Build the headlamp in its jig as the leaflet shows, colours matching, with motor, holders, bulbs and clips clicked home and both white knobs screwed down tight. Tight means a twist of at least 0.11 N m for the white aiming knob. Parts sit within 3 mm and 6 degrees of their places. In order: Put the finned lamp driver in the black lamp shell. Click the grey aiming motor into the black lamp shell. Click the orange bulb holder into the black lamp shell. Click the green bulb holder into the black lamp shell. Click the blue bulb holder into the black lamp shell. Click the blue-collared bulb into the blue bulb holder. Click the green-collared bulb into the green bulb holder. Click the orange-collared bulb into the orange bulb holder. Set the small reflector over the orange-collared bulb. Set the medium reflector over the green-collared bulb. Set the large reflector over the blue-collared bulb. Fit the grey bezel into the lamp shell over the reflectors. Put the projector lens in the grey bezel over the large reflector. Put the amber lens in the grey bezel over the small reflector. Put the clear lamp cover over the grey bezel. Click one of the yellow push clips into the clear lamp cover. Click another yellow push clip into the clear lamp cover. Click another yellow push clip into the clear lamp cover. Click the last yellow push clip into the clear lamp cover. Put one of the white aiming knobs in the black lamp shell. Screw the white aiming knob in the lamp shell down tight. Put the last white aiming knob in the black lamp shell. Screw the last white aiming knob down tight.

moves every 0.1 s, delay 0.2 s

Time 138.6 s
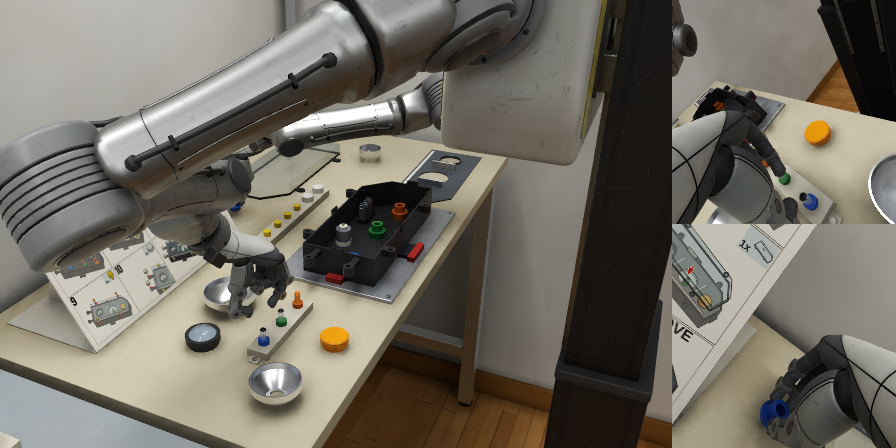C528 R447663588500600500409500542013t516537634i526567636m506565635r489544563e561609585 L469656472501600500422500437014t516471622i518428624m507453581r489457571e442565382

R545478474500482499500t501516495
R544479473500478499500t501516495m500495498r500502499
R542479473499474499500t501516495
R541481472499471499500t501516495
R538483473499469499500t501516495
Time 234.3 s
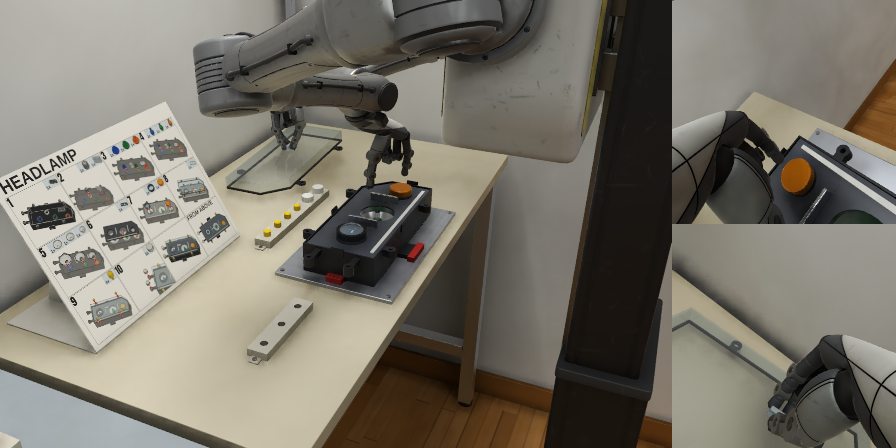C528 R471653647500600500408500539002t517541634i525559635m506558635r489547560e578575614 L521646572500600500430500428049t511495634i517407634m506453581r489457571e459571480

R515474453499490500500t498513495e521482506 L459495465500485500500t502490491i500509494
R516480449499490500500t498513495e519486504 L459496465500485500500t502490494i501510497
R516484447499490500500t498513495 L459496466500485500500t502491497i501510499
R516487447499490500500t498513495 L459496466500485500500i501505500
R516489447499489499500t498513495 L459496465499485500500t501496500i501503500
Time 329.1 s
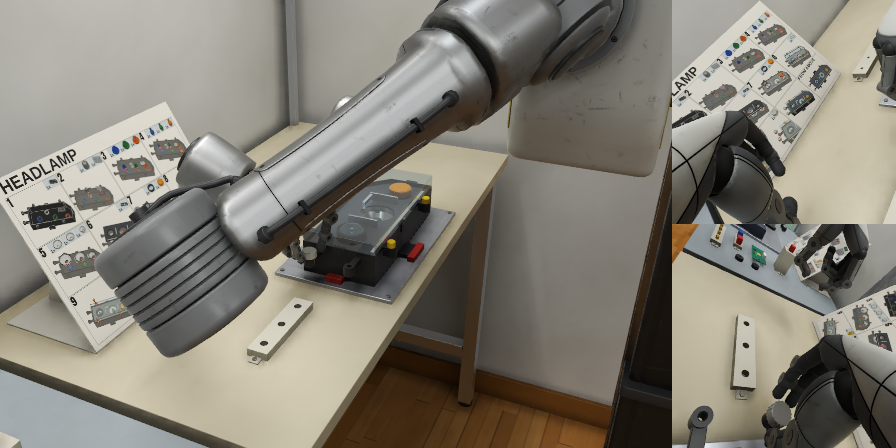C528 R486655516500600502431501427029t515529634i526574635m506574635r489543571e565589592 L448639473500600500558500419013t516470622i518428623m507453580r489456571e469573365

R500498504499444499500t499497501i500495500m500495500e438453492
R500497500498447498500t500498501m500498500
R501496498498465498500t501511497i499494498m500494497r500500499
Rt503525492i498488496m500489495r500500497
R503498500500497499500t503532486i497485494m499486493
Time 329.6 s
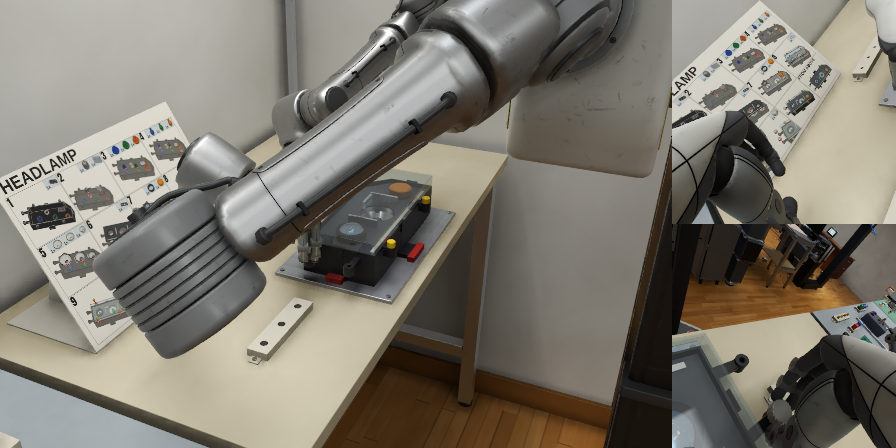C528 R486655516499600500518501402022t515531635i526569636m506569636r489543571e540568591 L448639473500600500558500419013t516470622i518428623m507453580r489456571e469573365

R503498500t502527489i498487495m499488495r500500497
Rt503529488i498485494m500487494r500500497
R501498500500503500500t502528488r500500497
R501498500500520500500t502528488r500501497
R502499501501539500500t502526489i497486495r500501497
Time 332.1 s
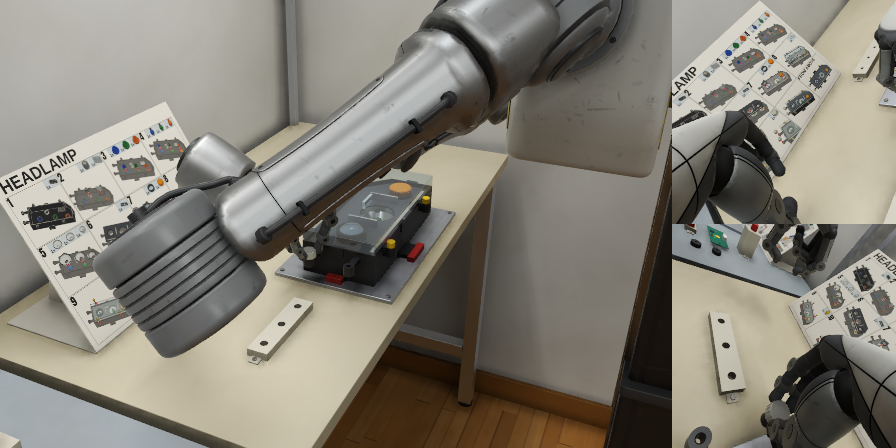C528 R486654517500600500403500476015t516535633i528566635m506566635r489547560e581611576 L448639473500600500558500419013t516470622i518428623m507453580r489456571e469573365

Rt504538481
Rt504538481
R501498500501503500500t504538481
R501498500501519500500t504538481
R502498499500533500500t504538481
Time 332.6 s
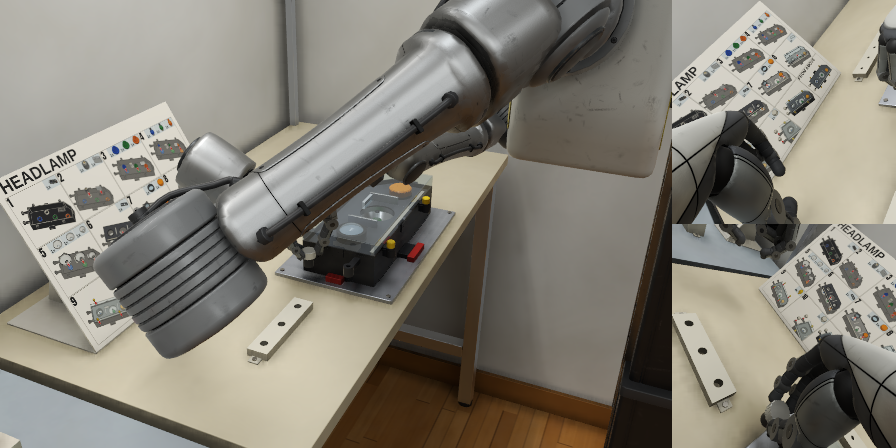C528 R486654517500600500400500493015t516536633i528566635m506566635r489547560e582614572 L448639473500600500558500419013t516470622i518428623m507453580r489456571e469573365

R502498499500527500500t504538481i494479491e499518467
Rt504538482
Rt504538481
Rt504538481
Rt503530488i495484494m500485493
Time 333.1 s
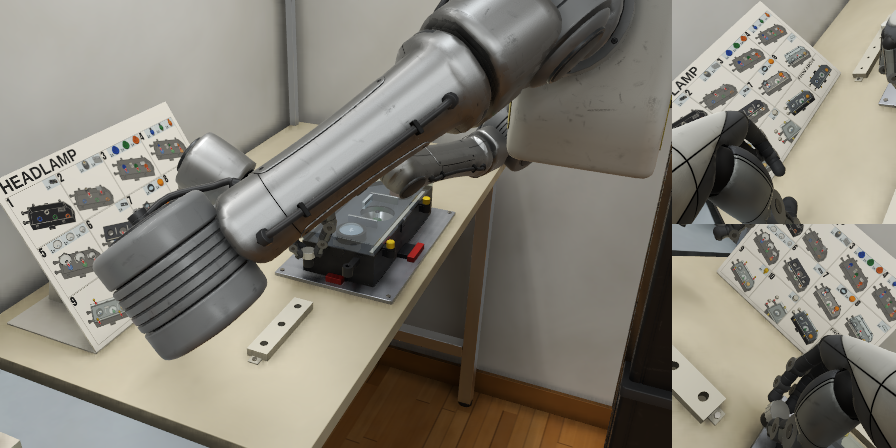C528 R486654516500600500403500525014t516536633i529566635m506566635r489547560e583620561 L448639473500600500558500419013t516470622i518428623m507453580r489456571e469573365

Rt501510497i498495498m500495498
Rt500499500i499500500m499500500
Ri500501500m499501500
hold
R502499500t500500499i500501500m500501500
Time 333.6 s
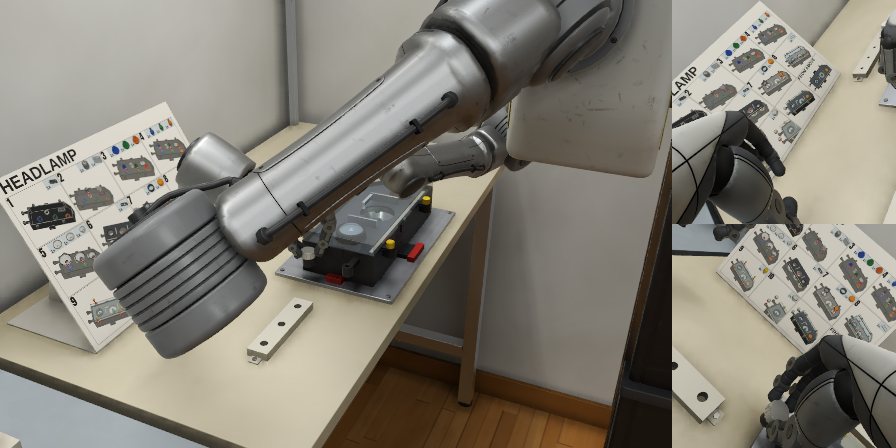C528 R486654516500600500403500525018t516533634i529567635m506568635r489547560e582620560 L448639473500600500558500419013t516470622i518428623m507453580r489456571e469573365

Rt500498500i500502500m500502500
Rt499493500i499506500m501507500r500498503
Rt499492501i497508500m501509500r500497507
Ri497506500m501505500r500497507
Rt500498500i498502500m500501500r500499506
Ri499500500r500500504
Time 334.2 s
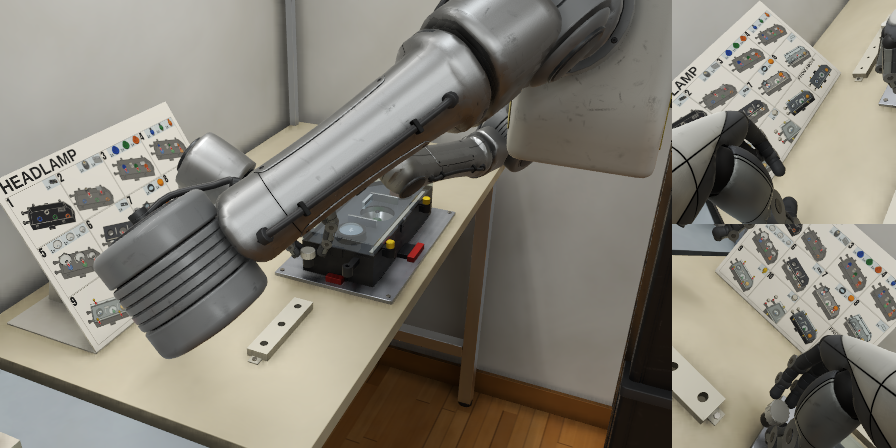C528 R486654516500600500403500526033t515527634i527575635m507576635r489544565e582620560 L448639473500600500558500419013t516470622i518428623m507453580r489456571e469573365

R501499500500497500500m500499500r500500503
R501500500500478500500
R501500501500461500500r500500501
R501499502499468500500
hold
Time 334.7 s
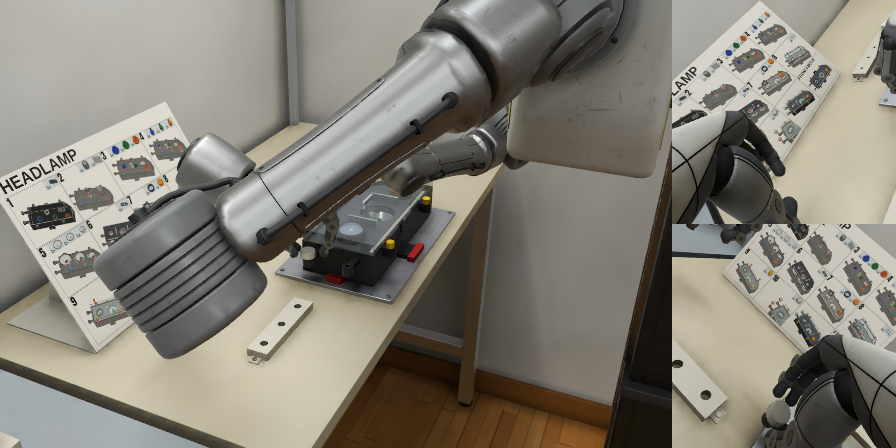C528 R486654516500600501401500514034t515526634i526576635m507576635r489544570e582618564 L448639473500600500558501419013t516470622i518428623m507453580r489456571e469573365

R501498500
hold
hold
hold
hold
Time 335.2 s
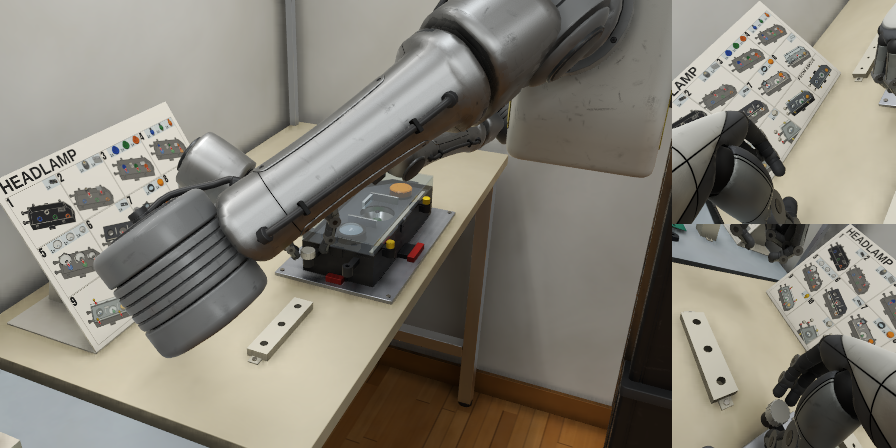C528 R486654516500600500401500486034t515526634i526576635m507576635r489544571e581612574 L448639473500600500558500419013t516470622i518428623m507453580r489456571e469573365

R501500500
hold
hold
hold
Ri500499500m500499500
R501497500t500505499i499497499m500497499r500500499
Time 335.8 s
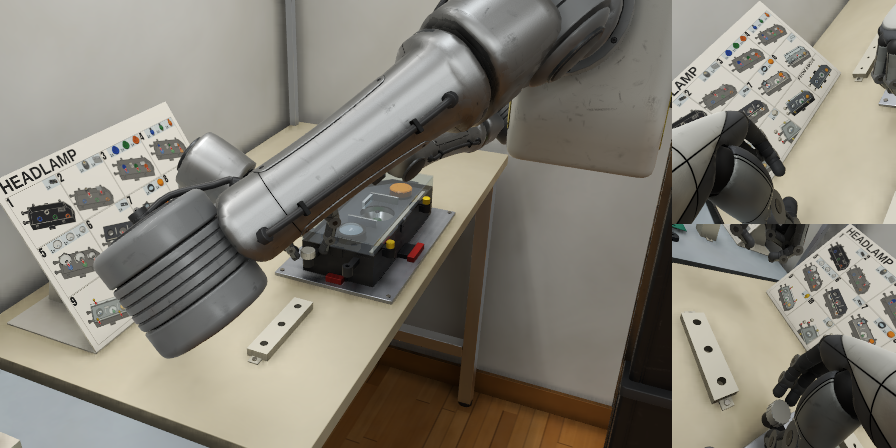C528 R486654516500600500401500486034t515526634i526576635m507576635r489544571e581612574 L448639473500600500558500419013t516470622i518428623m507453580r489456571e469573365

R501489500t500500501i500499500m500499500r500500501
R501480501t499497500i500503500m500503500
R501469505500502500500t499494501i500505501m500505501e489490510
R500462510500504500500m500504500
R500461524500505500500
R500468538500506500500
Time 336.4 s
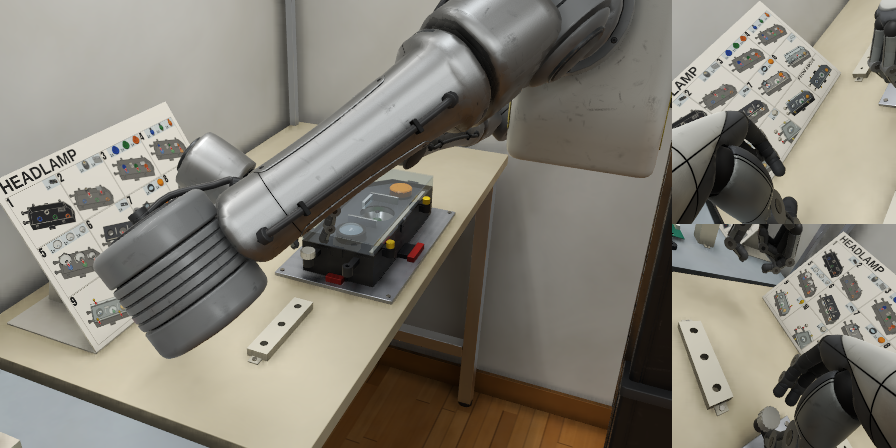C528 R486645518500600500401500488038t514524634i525578636m507578636r489544572e578609577 L448639473500600500558500419013t516470622i518428623m507453580r489456571e469573365

R499482550500506500500
R499495555500506500500
R499506557501506500500
R499512556501506500500
R499516555500507500500e519485515
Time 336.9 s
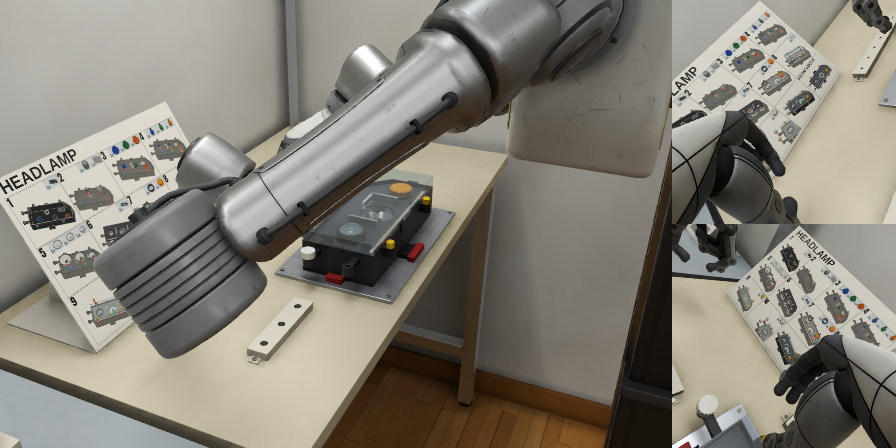C528 R485635537500600499400500497040t514522634i525579636m507579635r489544572e583601587 L448639473500600500558500419013t516470622i518428623m507453580r489456571e469573365

R499518555500507500500
R500520554500507500500
R500520554501506501500
R500520553501506501500
R499520553501506501500
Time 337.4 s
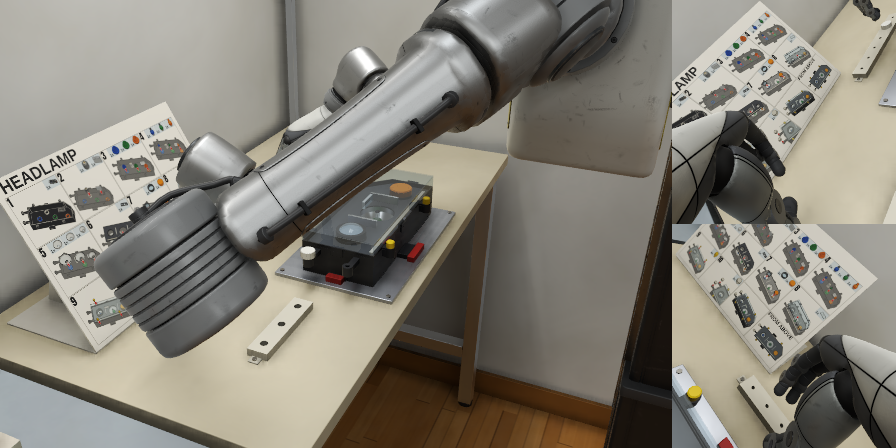C528 R484644568501600499400501510040t514522634i525579636m507579635r489544572e594593595 L448639473500600500558500419013t516470622i518428623m507453580r489456571e469573365

R499517549500506500500
R499513544500506500500
R499508534501504501500
R500504524501503501500
R501501512
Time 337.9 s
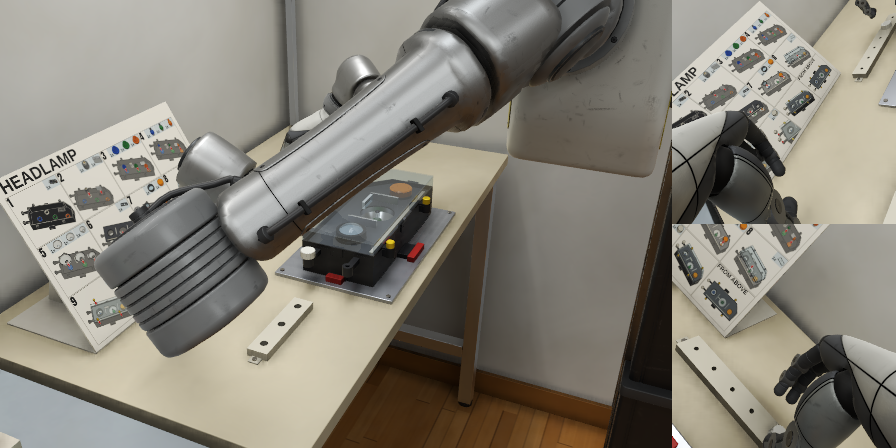C528 R483653594501600499402501520040t514522634i525579636m507579635r489544572e595590597 L448639473500600500558500419013t516470622i518428623m507453580r489456571e469573365

hold
hold
hold
hold
hold
R500498498
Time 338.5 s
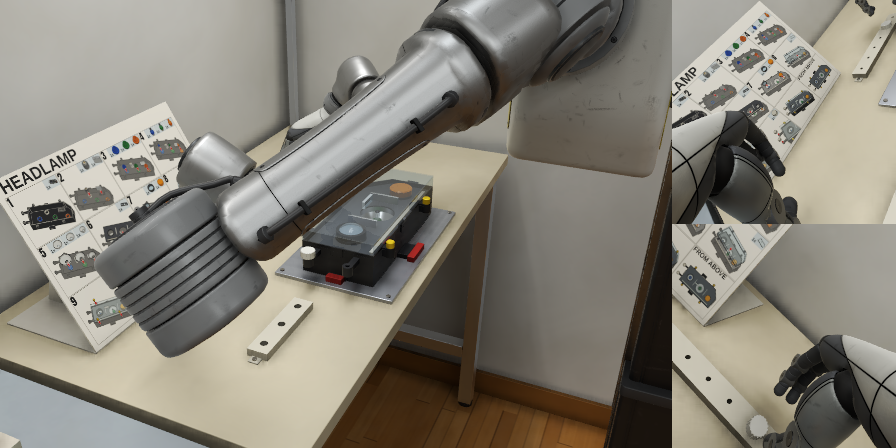C528 R483654598500600500402500522040t514522634i525579636m507579635r489544572e595590597 L448639473500600500558500419013t516470622i518428623m507453580r489456571e469573365

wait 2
R501499499
hold
R501501499
R501507499
R501515500
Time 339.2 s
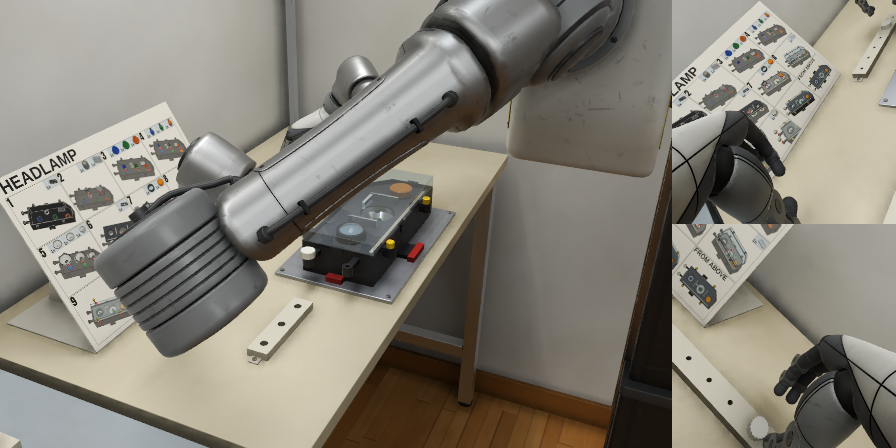C528 R483654598500600500402500522040t514522634i525579636m507579635r489544572e595590597 L448639473500600500558500419013t516470622i518428623m507453580r489456571e469573365

R501521500
R501523500t501504500i500497500m500498500
R501521499t501507500i500493500m500495500
R501516499t502510500i500490500m500492500
R502508499t502511500m500490500
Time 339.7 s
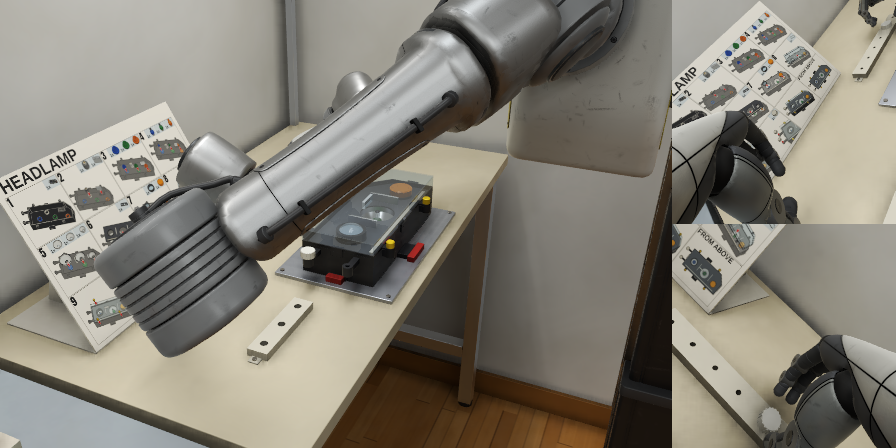C528 R483663598500600500402500521037t514524634i525577636m507578635r489544572e594594594 L448639473500600500558500419013t516470622i518428623m507453580r489456571e469573365

Rt501504500i500493500m500493500
R501499499t500499500i500495500m500495500
Rt500503499i500497499m500499499
Rt501511497i499497498m500498498r500500498
Rt502517496i499495498m500496498r500500497
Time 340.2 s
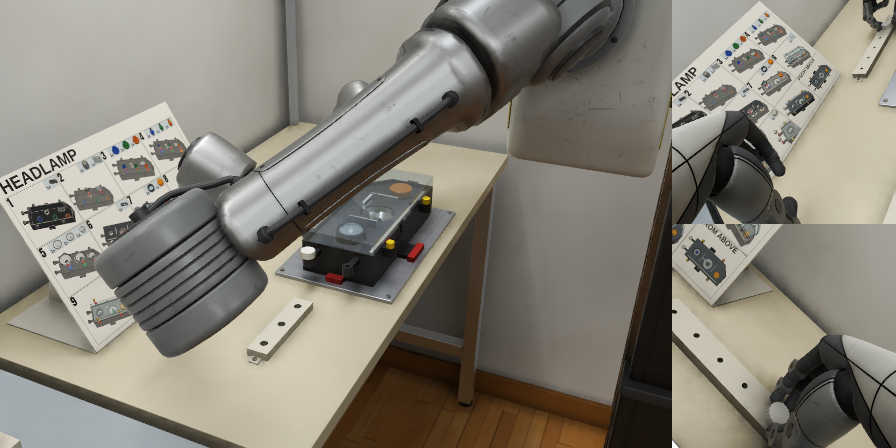C528 R483667598500600500402500522020t515531635i526567636m507567636r489544572e594596592 L448639473500600500558500419013t516470622i518428623m507453580r489456571e469573365

Rt502516495i499493498m499494498r500500497
Rt501514496i499492498r500500497
Rt501514496r500500497
Rt501513496i499491497r500500497
R500499500t501513496r500501497
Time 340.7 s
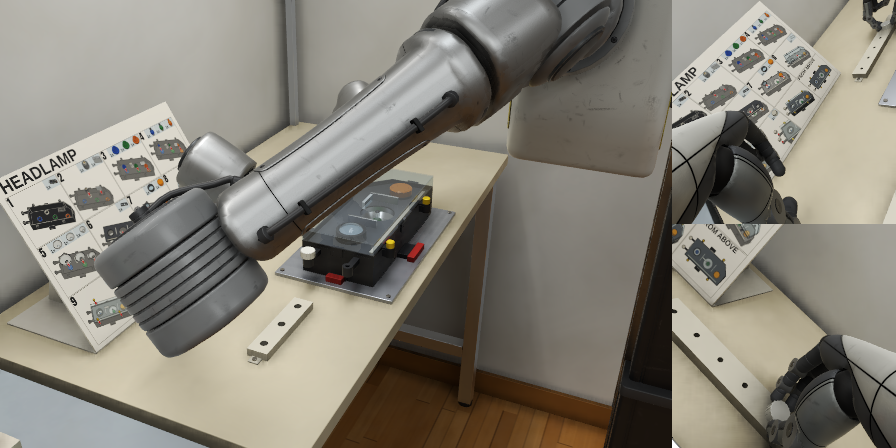C528 R483667598500600500402500522017t516535634i526568636m506568635r489544567e594596592 L448639473500600500558500419013t516470622i518428623m507453580r489456571e469573365

Rt501513496r500501497
Rt501514496r500501497
Rt501514496r500501497
Rt501514496r500501497
Rt501514496r500501498
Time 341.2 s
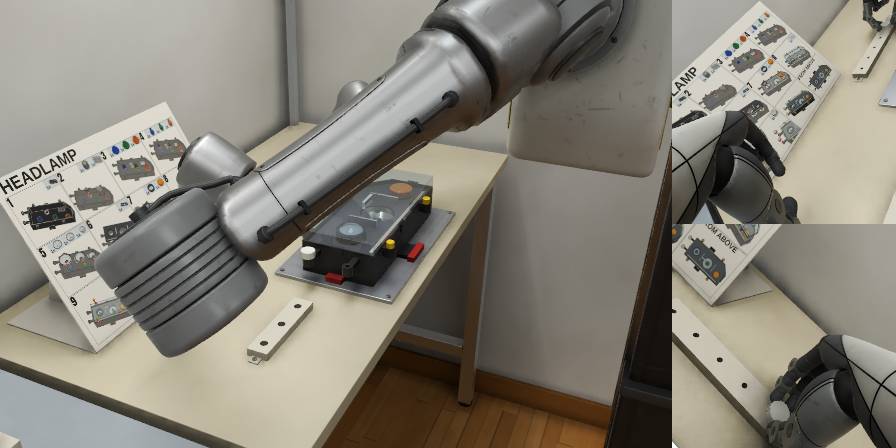C528 R483667598500600500402500522017t516534634i526567635m506567635r489545562e594596592 L448639473500600500558500419013t516470622i518428623m507453580r489456571e469573365

R500495500t501514496r500501499
R500488500t501514496e498492506
R501481499500498500500t501514496i498492498
R502476497500493500500t501514496
R503472491500485500500t501514496
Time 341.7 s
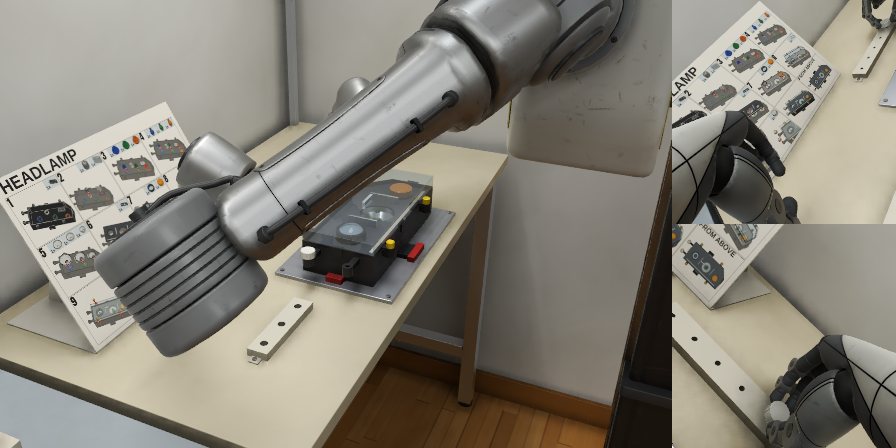C528 R483663598500600500402500521017t516534634i526567635m506567635r489547560e594593595 L448639473500600500558500419013t516470622i518428623m507453580r489456571e469573365

R504468484500477500500t501514496
R506466477500471500500t501514496m501496498
R507466472500468500500t501514496
R508468468499468499500t501514496
R509470466499468499500t501514496
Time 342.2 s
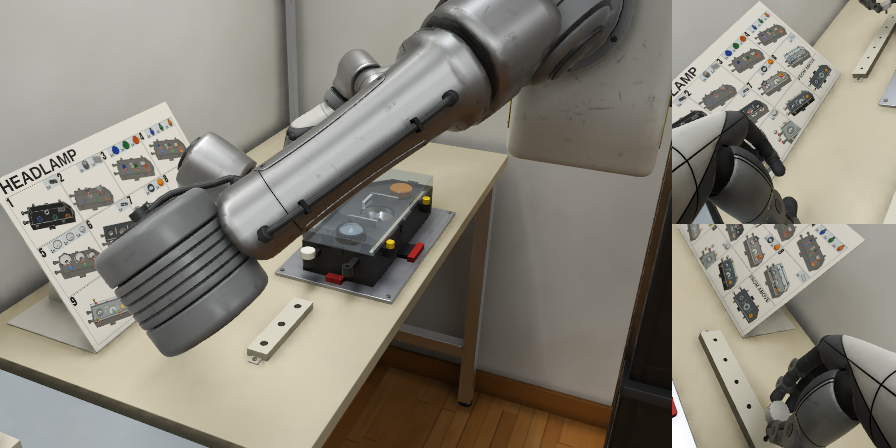C528 R485648589499600501402499480017t516534634i526568636m507567635r489547560e594575606 L448639473500600500558500419013t516470622i518428623m507453580r489456571e469573365

R509471465499467499500t501514496
R509473464499467499500t501514496
R509474462499467499500t501514496
R510477461499467499500t501514496i498491497
R510478460499468499500t501514496
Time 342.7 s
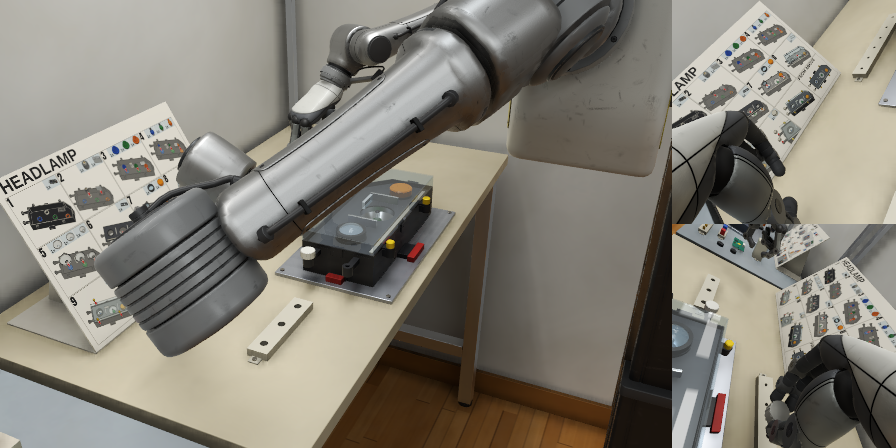C528 R489634572499600501429500430017t516534634i526568636m507567635r489547560e587559611 L448639473500600500558500419013t516470622i518428623m507453580r489456571e469573365

R510480459499468499500t501514496
R510483458499467499500t501514496
R510486457499467499500t501514496
R510490457499467498500t501514496
R510493457500468499500t501514496
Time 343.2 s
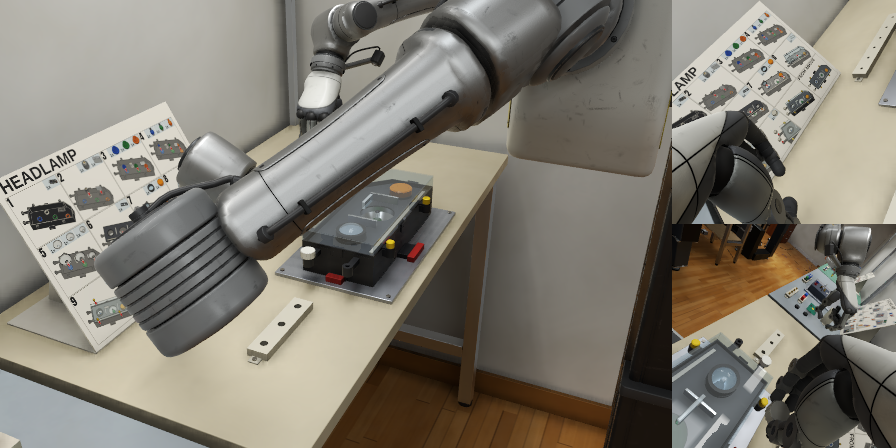C528 R493626553499600501473500404017t516534634i526568636m507567635r489547560e578556611 L448639473500600500558500419013t516470622i518428623m507453580r489456571e469573365

R510497456500468499500t501514496
R511501456500468499500t501514496
R511507457500467499500t501514496
R510513458500467499500t501514496
R509518461500468499500t501514496
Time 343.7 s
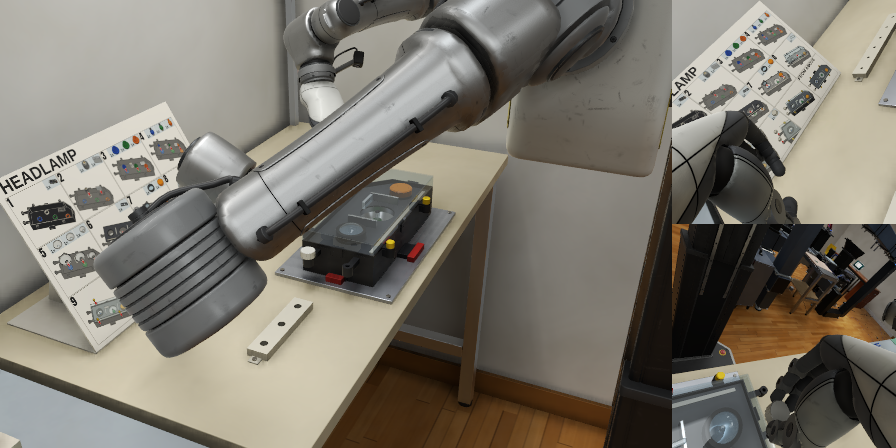C528 R499625529500600500535500406017t516534634i526568636m507567635r489547560e556562603 L448639473500600500558500419013t516470622i518428623m507453580r489456571e469573365

R509524464500468500500t501514496e460516469
R508528470500469500500t501514496
R508530474500470500500t501514496
R506528479500474500500t501514496
R505522485500480500500t501514496
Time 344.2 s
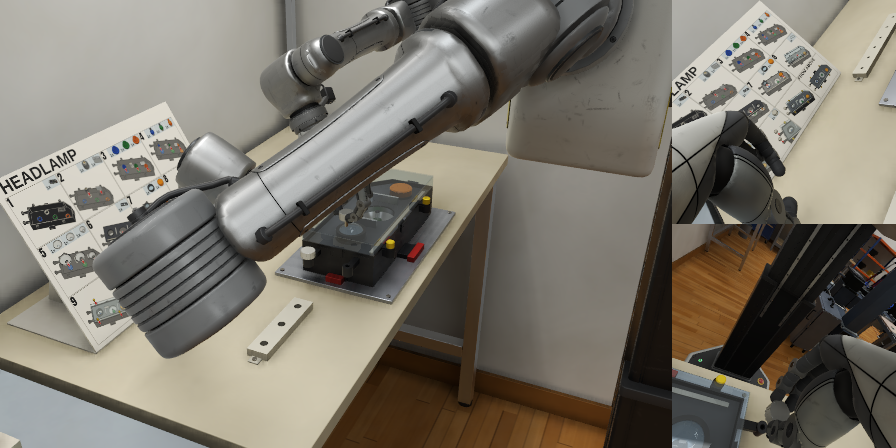C528 R503638512500600500580500440017t516534634i526568636m507567635r489547560e537570587 L448639473500600500558500419013t516470622i518428623m507453580r489456571e469573365

R503513492500488500500t501514496
R502505497500495501500t501514496
R502501500t501514496
Rt501514496
Rt501514496
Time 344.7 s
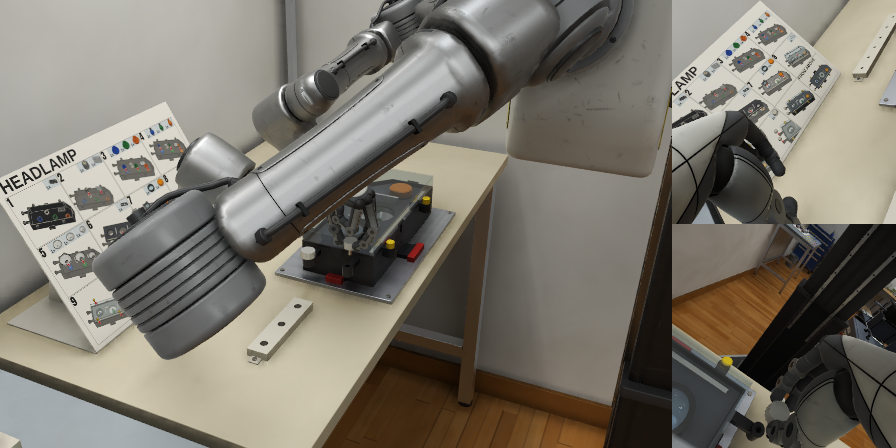C528 R504645508500600500590500457017t516534634i526568636m507567635r489547560e532574580 L448639473500600500558500419013t516470622i518428623m507453580r489456571e469573365

Rt501514496
Rt501514496
Rt501514496
R502499501t501514496
Rt501514496
Rt501514496
Rt501514496
R501501500t501514496
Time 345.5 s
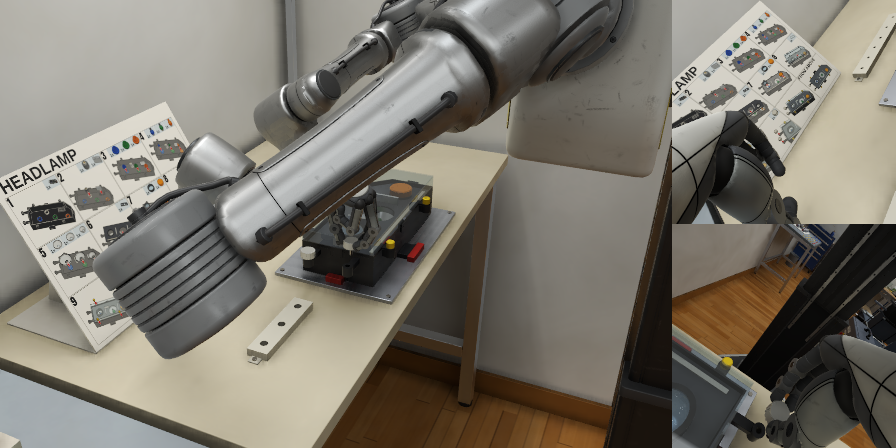C528 R504645508500600500590500457017t516534634i526568636m507567635r489547560e532574580 L448639473500600500558500419013t516470622i518428623m507453580r489456571e469573365

R499505501t501514496m500496499
R497510502t501514496
R498512501t501514496
R500511500t501514496
R501509501t501514496m500495498
R501507501t501514496
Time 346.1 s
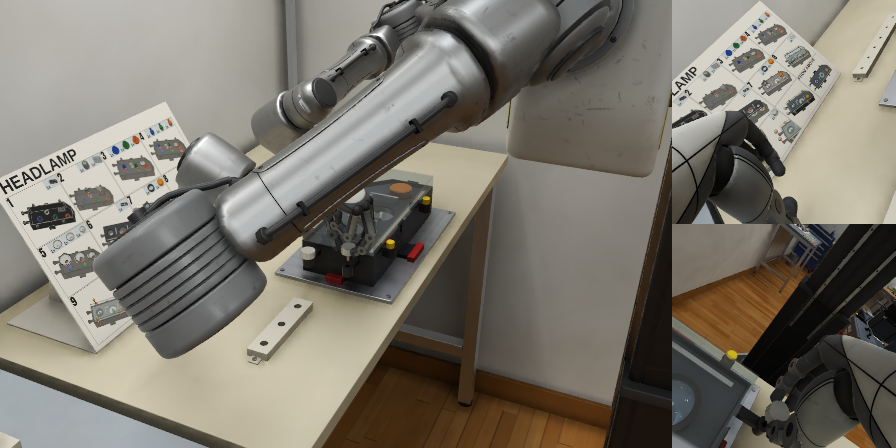C528 R503649508500600500590500457017t516534634i526568636m507568635r489547560e532576579 L448639473500600500558500419013t516470622i518428623m507453580r489456571e469573365

Rt501514496
R502501500t501514496
Rt501514496
Rt501514496
Rt501510497i498493498m500497499
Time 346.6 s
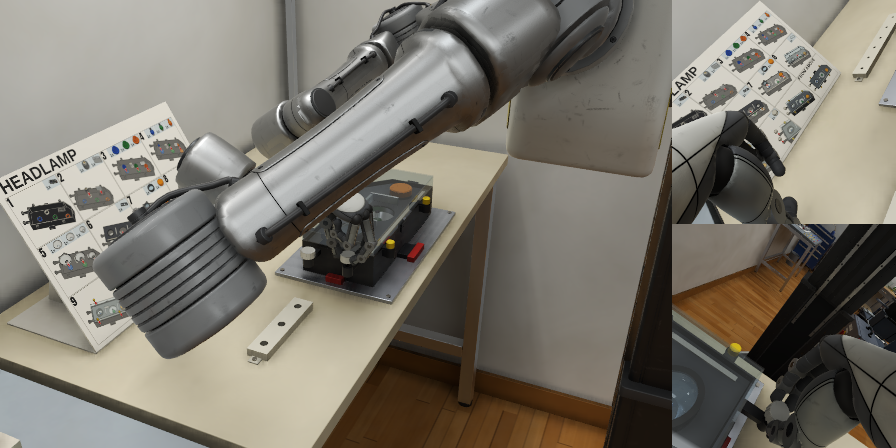C528 R503652508500600500590500457017t516534634i526568636m507567635r489547560e532578578 L448639473500600500558500419013t516470622i518428623m507453580r489456571e469573365

R501501501t500504499i499498499m500499499
R501503501t500501500i501500500m500499500
R501505500t500501500i500499500m500499500
R502504500500503500500t500501500i500499500m500499500
R502502500500523500500
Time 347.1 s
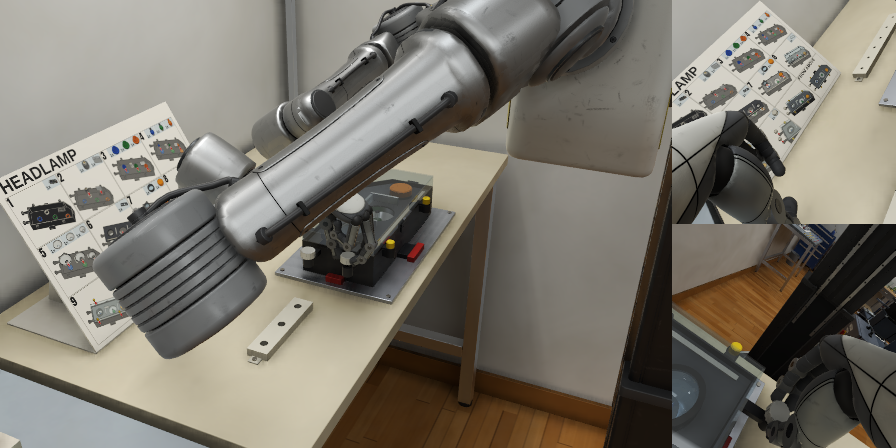C528 R502653508500600500590500457019t516533634i526569636m507568635r489547560e532578578 L448639473500600500558500419013t516470622i518428623m507453580r489456571e469573365

R502501501500544500500
R502500502500556500500t501503499
R502500502499559501500
R502499501499559501500t501504499
R502499500499559501500i500498499
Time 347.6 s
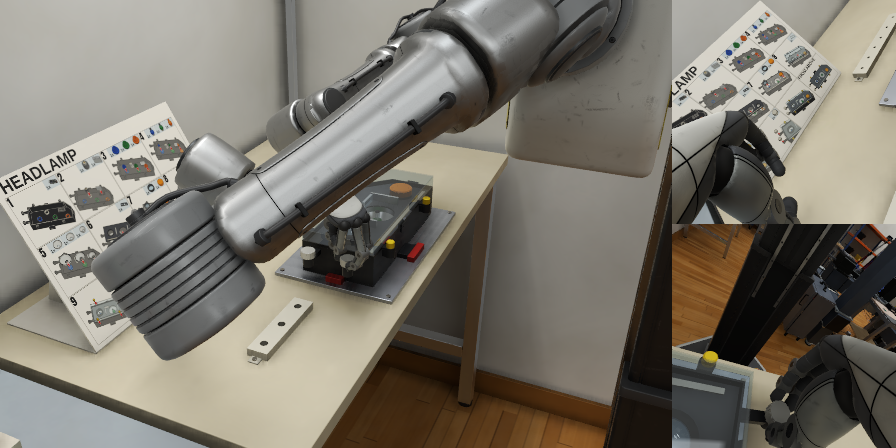C528 R502654508501600501549501413020t516532635i526568636m507568635r489547560e550584588 L448639473500600500558500419013t516470622i518428623m507453580r489456571e469573365

R501499499499559501500t501504499
R501499499499559502500m500498499
R502499499500559502500i499498500m500498499e570558463
R502499499500559502500m499499500r500497511
R501499499501560501500t501507498i499497499m499498499r500497510
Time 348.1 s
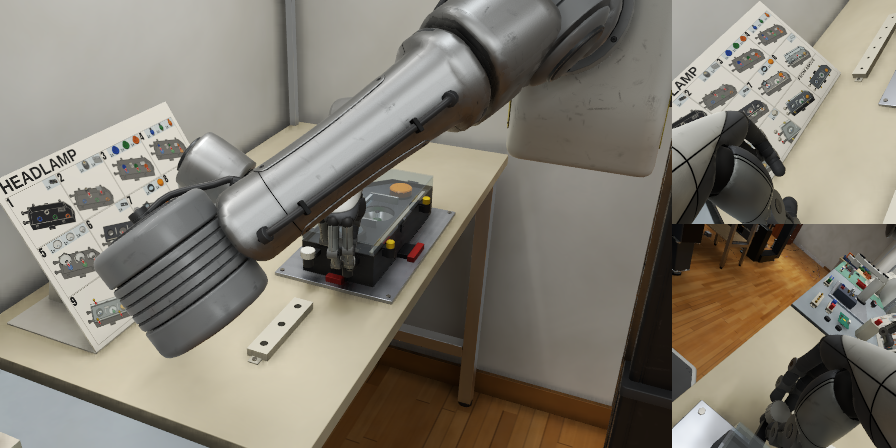C528 R502654508501600500449501414019t516533634i527568635m507568635r489547560e583603585 L448639473500600500558500419013t516470622i518428623m507453580r489456571e469573365

R501499499501559501500t501511497i499495498m500496499r500499504
R500499499501560501500t501510498r500500497
R500499499502559501500t500507498i499497499m500498499r500500498
R501499499502560500500t500503500i500499500m499500500r500500501e502523412
R501499499502556500500t500500499i500501500m499501500r500500503e489512430
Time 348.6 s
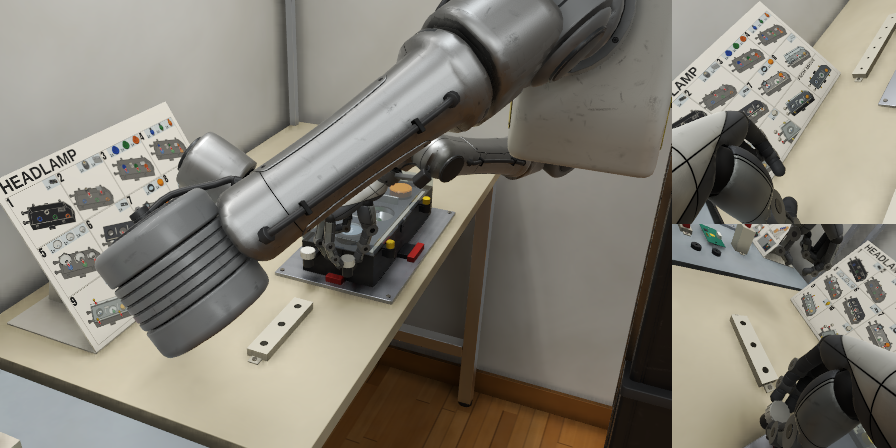C528 R503654508501600498400501500018t516533634i526567635m507566635r489544567e604628543 L448639473500600500558500419013t516470622i518428623m507453580r489456571e469573365

R501500499502536501500t500499500i500501500m500501500
R501501499502511501500i500501500m500502500
R502501500501480500500t500499500i500502500e505498523
R502500501501456500500t500497500i500504500m500503500
R501500502500443500500t499496500i500504500m500505500
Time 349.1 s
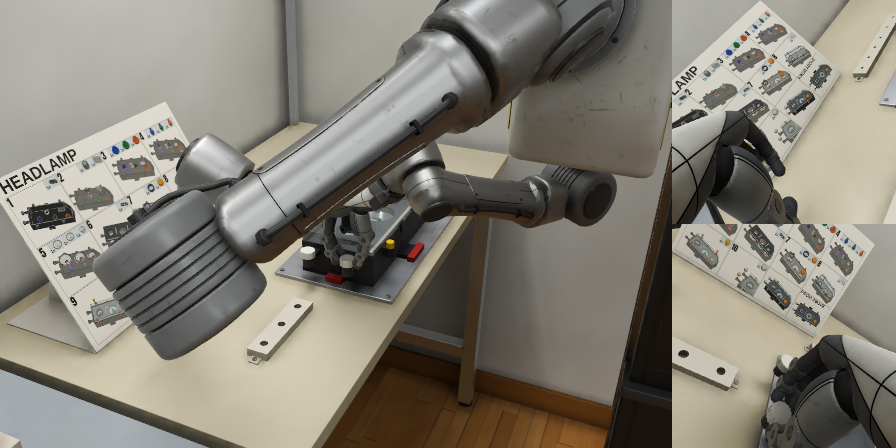C528 R503654508500600500417500556022t515531634i526569635m506569635r489544569e602630527 L448639473500600500558500419013t516470622i518428623m507453580r489456571e469573365

R501499501499441500500i500504500
R501498500499441500500m500502500r500500501e476460596
R501498500499441500500r500500502
R501498501498441500500
R501498501497441499500m501500500
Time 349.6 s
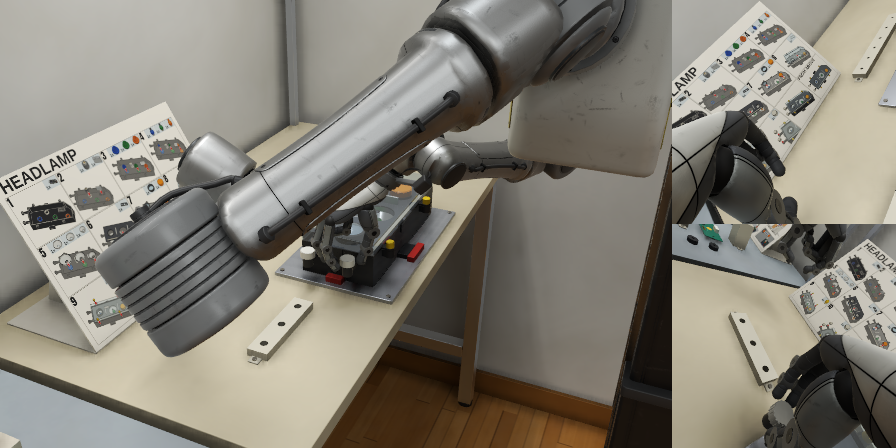C528 R503655508500600502408501461031t515528634i526574635m506574635r489544570e594615571 L448639473500600500558500419013t516470622i518428623m507453580r489456571e469573365

R501498502498441499500e430432553
R501498502498442499500
R500498502498441498500e426445513
R500497502499441498500t500499500i500499500m500499500
R501497500499441498500i500495500m500496500
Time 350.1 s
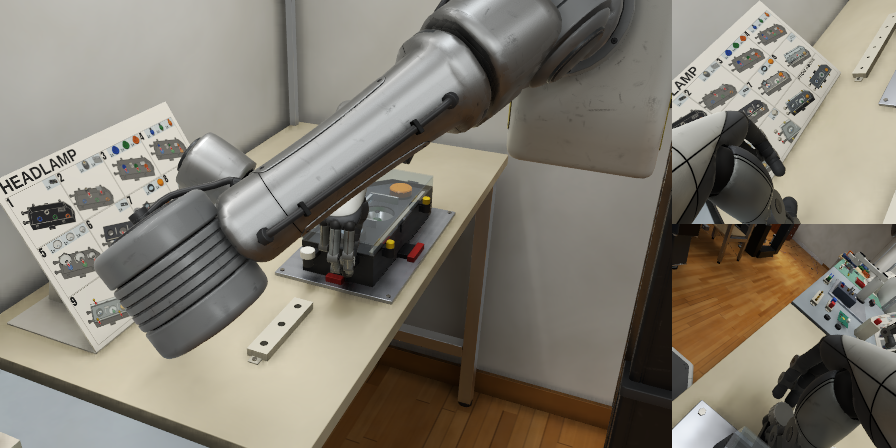C528 R503655508499600502487501401029t515529634i526574635m507574635r489544571e560584593 L448639473500600500558500419013t516470622i518428623m507453580r489456571e469573365

R501497499499441498500
R501497499499441498500i500495500m500496500
R501497499500445499500t500502500i499500500m499500500
R501498499500464499500t501507498i499498499m499498499r500500499
R501498499501485499500t500502500i500498500m500498500r500499500
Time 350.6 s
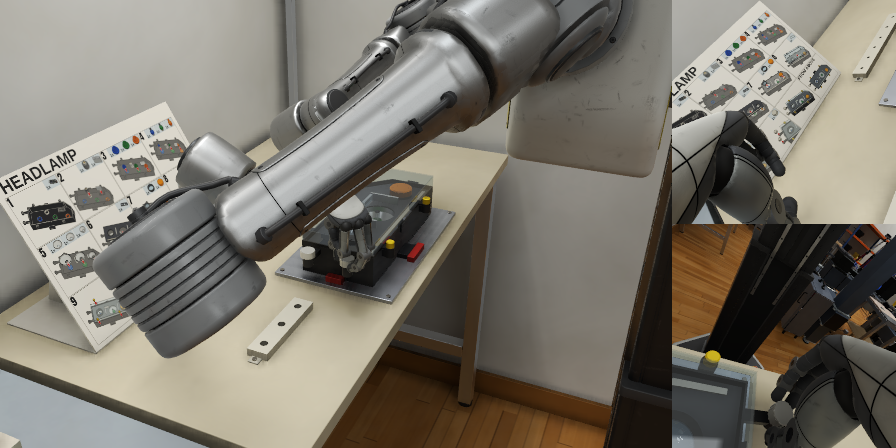C528 R503655508499600499579500438025t515529634i526569635m507569635r489544571e533574581 L448639473500600500558500419013t516470622i518428623m507453580r489456571e469573365

Rt500499500i500501500m500501500
Rt500504500i500499500m500499500r500500499
R501499500500504500500t501511498i499496499m500496499r500500497
R501500500500523500500t501514496i499493498m500494498
R502500500500544500500t501513496r500500497
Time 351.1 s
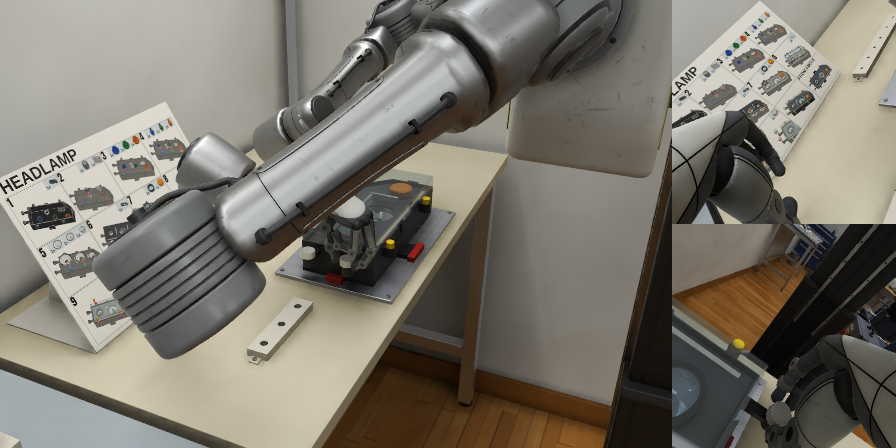C528 R503654508500600500590500457021t515531634i525568635m506568635r489543570e530574578 L448639473500600500558500419013t516470622i518428623m507453580r489456571e469573365

R503500501500556500500t501513496i499493498m500495498r500500497
R503499501499559501500t501513497m500496499r500500497
R502499500499559501500t501513497r500501497
R502500500499559501500t501513497r500501497
R502500500499558501500t501513496r500501497
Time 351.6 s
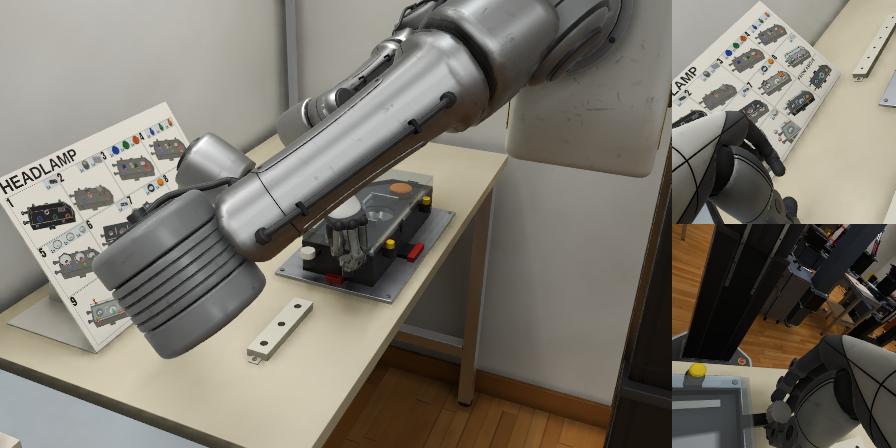C528 R502654508500600501529501404018t516533634i525567635m507566634r489543565e552580592 L448639473500600500558500419013t516470622i518428623m507453580r489456571e469573365

R503500499499558501500t501512496r500501497e572552487
R502500499500559501500t501512496
R502499499500559502500t501512497r500501499
R502499499501559502500t501512497r500502499
R501500499501560501500t501513496
